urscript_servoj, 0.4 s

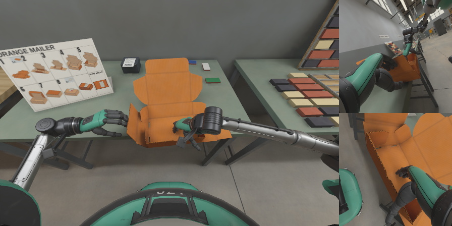R joints 52 52 -75 132 40 -70 40, 331 -63 865, -13 -10 -99, 77 62 -17, 96, tips 7 -35 108, 21 104 124, 4 104 124, -12 107 121, -29 104 102. L joints -15 33 16 115 115 -78 -70, 333 187 940, 7 -70 -71, -28 67 -69, 49, tips 15 -15 124, 21 -79 125, 4 -78 125, -12 -80 122, -28 -82 109. Torso joints 291. Base. Head 0 48. Camera 110 0 1339, 61 0 -79, 0 -100 0
servoj([0.8990, 0.9046, -1.3170, 2.3076, 0.7059, -1.2285, 0.7060]) # right
rq_move(0) # right
set_thumb([0.007, -0.035, 0.108]) # right
set_index([0.021, 0.104, 0.124]) # right
set_middle([0.004, 0.104, 0.124]) # right
set_ring([-0.012, 0.107, 0.121]) # right
set_little([-0.029, 0.104, 0.102]) # right
servoj([-0.2668, 0.5697, 0.2752, 1.9987, 2.0066, -1.3568, -1.2207]) # left
rq_move(125) # left
set_thumb([0.015, -0.015, 0.124]) # left
set_index([0.021, -0.079, 0.125]) # left
set_middle([0.004, -0.078, 0.125]) # left
set_ring([-0.012, -0.080, 0.122]) # left
set_little([-0.028, -0.082, 0.109]) # left
set_torso([0.291])
set_base([0.000, 0.000, 0.0000])
set_head([-0.0007, 0.8366])

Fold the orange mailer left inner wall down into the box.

servoj([0.9003, 0.8907, -1.3246, 2.2813, 0.7314, -1.2397, 0.6930]) # right
set_thumb([0.007, -0.035, 0.110]) # right
set_middle([0.004, 0.107, 0.124]) # right
set_ring([-0.013, 0.107, 0.122]) # right
set_little([-0.029, 0.105, 0.102]) # right
servoj([-0.1038, 0.5591, 0.1212, 1.9714, 1.9636, -1.3719, -1.2895]) # left
rq_move(121) # left
set_thumb([0.015, -0.014, 0.124]) # left
set_middle([0.004, -0.081, 0.126]) # left
set_ring([-0.012, -0.079, 0.122]) # left
set_base([0.000, 0.000, -0.0003])
